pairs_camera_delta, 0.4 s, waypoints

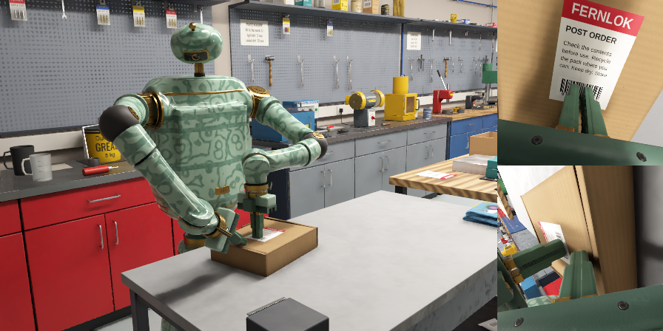R -19 214 1256, 54 42 73, -33 90 -28, 0. L 26 202 1313, 3 99 15, 78 7 -63, 5. Base. Camera 525, -4 -98 -19

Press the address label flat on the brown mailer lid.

R: position x=+1 y=+2 z=+1 rotation rx=+0.0 ry=-0.1 rz=+0.2 | L: position x=-5 y=+3 z=-6 rotation rx=-0.2 ry=-0.1 rz=+0.4 grip=+2 | base forward=+0 left=+0 turn_left=+0.0
